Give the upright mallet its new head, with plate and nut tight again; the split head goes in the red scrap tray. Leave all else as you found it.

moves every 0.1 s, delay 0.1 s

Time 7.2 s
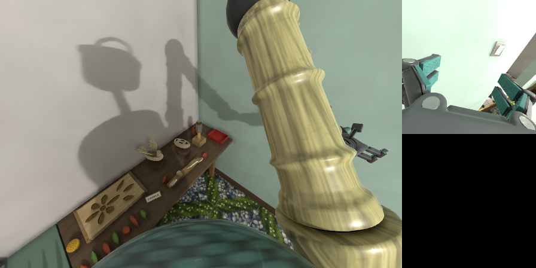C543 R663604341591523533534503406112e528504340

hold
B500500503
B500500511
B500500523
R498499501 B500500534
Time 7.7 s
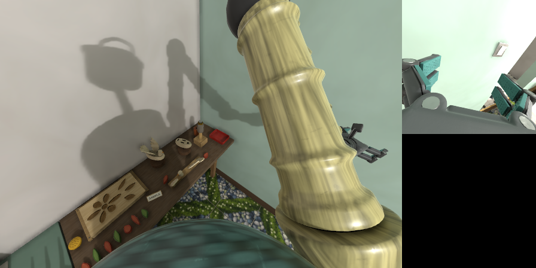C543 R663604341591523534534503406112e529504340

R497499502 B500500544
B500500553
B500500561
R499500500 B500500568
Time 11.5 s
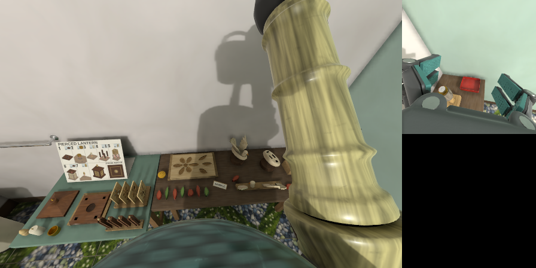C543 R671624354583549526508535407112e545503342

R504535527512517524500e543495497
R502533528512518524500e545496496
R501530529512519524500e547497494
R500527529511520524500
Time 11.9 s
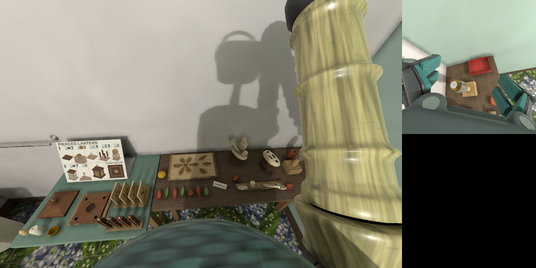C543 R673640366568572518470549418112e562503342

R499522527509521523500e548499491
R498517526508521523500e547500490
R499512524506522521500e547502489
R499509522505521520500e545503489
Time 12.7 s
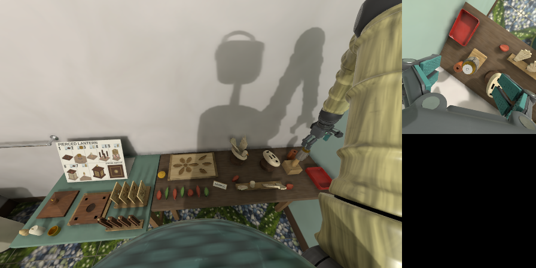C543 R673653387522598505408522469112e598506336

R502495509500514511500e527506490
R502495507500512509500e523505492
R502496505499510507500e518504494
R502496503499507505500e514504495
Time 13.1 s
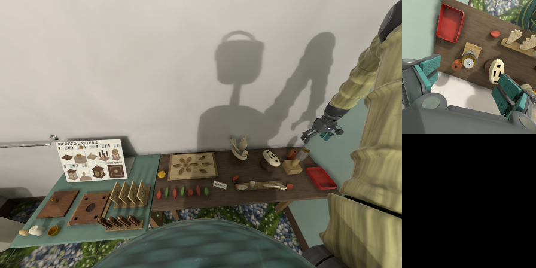C543 R674652391506600501401506491112e609508332

R501497502499505503500e509503496
R500498501500502502500
hold
hold
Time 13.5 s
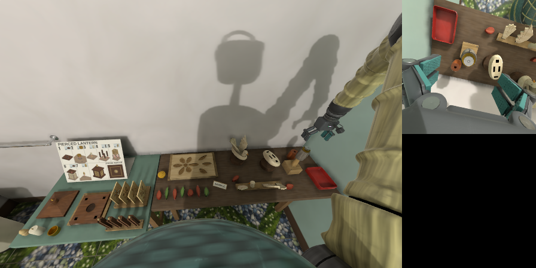C543 R675651392500600500400500499112e614509330

hold
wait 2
R498498499
hold
hold
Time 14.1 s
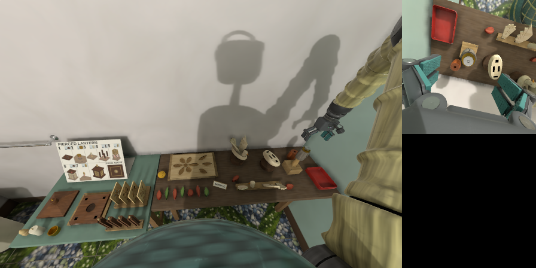C543 R674651392500600500400500498112e614509330

hold
R500510498500500500460
R502521496500500500460
R502527496500501500460
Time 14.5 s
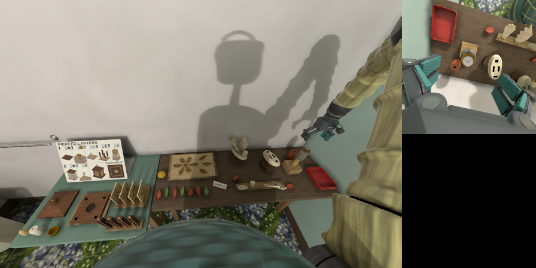C543 R675652392500600500400500498108e615510330

R502527497500501500460
R500523498500500499477
R498518499
R498514500
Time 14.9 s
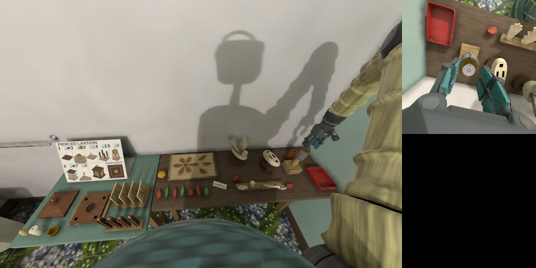C543 R675664390500600499400500499045e617517333

R499512499
R500507499
hold
hold
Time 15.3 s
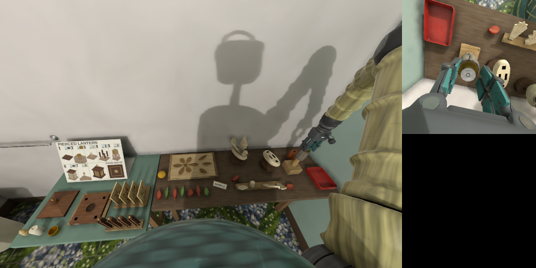C543 R675669390501600500400501499045e619520335

R498499500500500500465
R499499500
hold
hold
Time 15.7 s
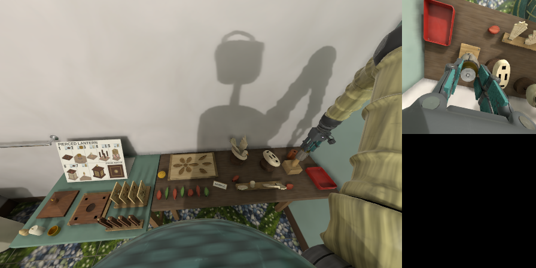C543 R675669391500600500400500499026e619520335

R499499499500497500500
R499499500500479500500e509499493
R499499500500460500500
R499499499501452500500
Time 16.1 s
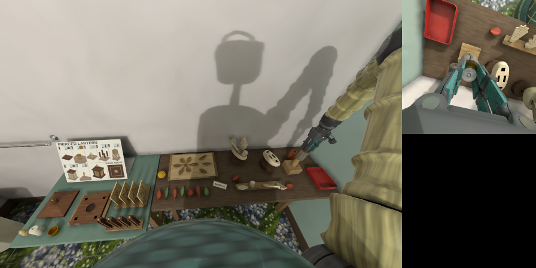C543 R675669391501600499401500486026e621520333

R499499499501450500500
R499499500501450500500e526501479
R499499501500451500500
R499498501500451500500
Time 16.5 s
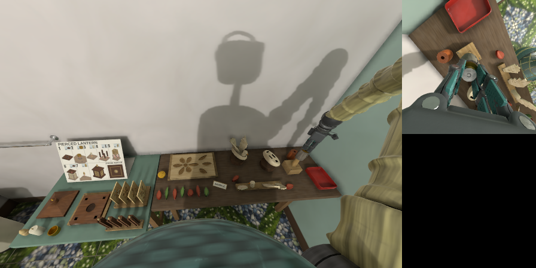C543 R675669391501600500437500422026e631520325

R499498500501451501500
R499498499501450501500
R499498499501451500500
R499498500501451500500
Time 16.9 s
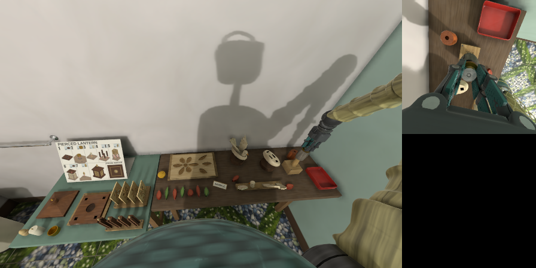C543 R675669391500600499507499400026e642522316

R498498500501451500500e523510479
R498498500501450500500
R498497500501454500500
R498497500501472500500
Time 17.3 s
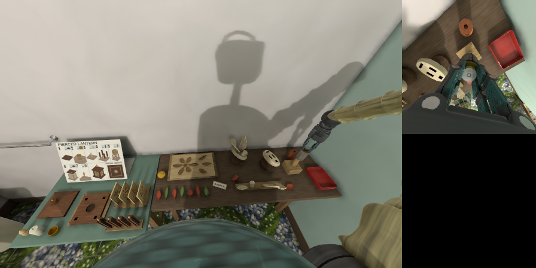C543 R675670390500600499573499432026e651527307

R498497500501490500500
hold
hold
R497498499501523500514
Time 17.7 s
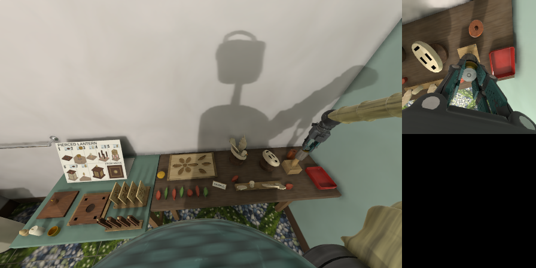C543 R673670390500600500588500452026e652529304

R497498499500546500500
R496498499500555500500
R495499500500555500500
R496499499500555500500
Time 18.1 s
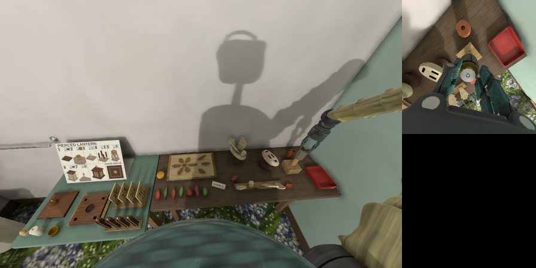C543 R671669390499600500550500413040e643523310

R497499499499555500500
R498500499499554500500
R499501500500555500500e479505524
R501502500500555500500
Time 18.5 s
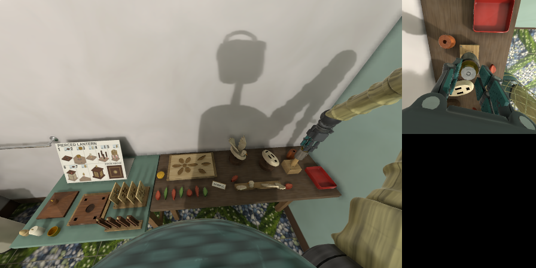C543 R671669390500600500469500405040e632519320

R502502500500555501500
R503502499500554501500
R505503499499554501500
R504504499499555501500
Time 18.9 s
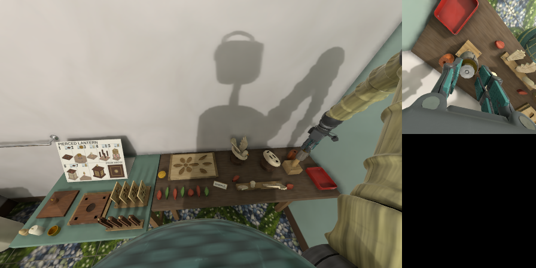C543 R675668391500600501409500459040e626519330

R500501501500555500500e469505524
R497498500500554499500
R496497499499554499500
R496498498499554500500
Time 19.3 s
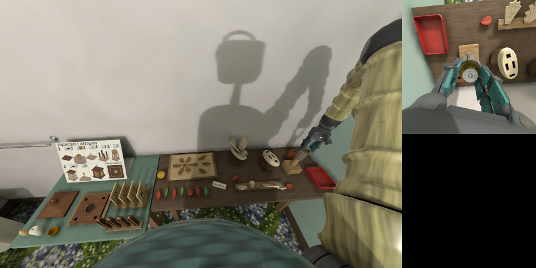C543 R674670391500600500408500540040e610521339

R498498499500555500500
R500500499500555500500e474517520
R502502499500555500500
R503503500500554500500
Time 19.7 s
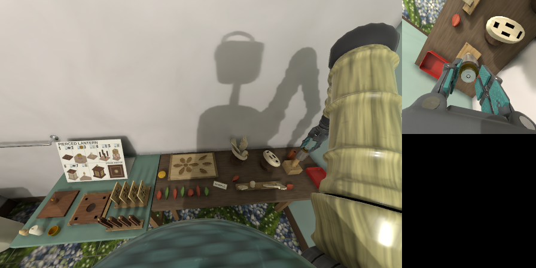C543 R675668391500600500468500595040e601527348

R501500500500555500500
R498498499500554500500e476518515
R497498499500547500477
R498499500500509500500
